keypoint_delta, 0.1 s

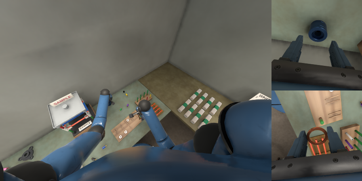R 42 726 271, -5 100 8, -58 -9 81, 48. L -293 829 473, -19 96 23, -78 0 -63, 64. Base. Camera 902, 0 81 59, 100 0 0

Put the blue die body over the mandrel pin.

R500500500493499509507501491 L500503499500500501500500501 B500500500
